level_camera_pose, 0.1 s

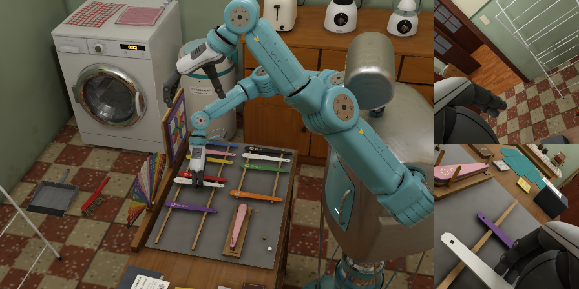R -107 1177 1226, 1 100 -4, -21 -3 -98, 18, tips 15 31 124, 24 64 125, 6 64 125. L -72 589 892, 0 100 0, 99 0 12, 96, tips 15 12 123, 21 -106 124, 4 -106 125. Base. Camera 1225, -3 63 77, 100 4 0
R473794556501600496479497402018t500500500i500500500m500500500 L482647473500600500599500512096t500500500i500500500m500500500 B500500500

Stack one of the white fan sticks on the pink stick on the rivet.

R476784552501600496477496403004t500504499i500498499m500498499
